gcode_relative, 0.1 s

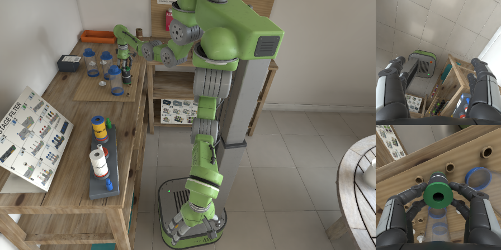R 373 -662 110, 0 1 -100, 48 88 1, 40, tips 19 -28 146, 18 28 146, -18 28 146, -18 -28 146. L 180 509 222, 0 0 -100, 98 20 0, 126, tips 18 74 147, 18 -74 147, -18 -74 147, -18 74 147. Base. Camera 324 814 965, -20 -70 -68, -98 21 8

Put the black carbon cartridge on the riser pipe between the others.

T1 G91 G1 X-0.1 Y0.1 Z3.3 A0.0 B0.0 C0.0 S25.1
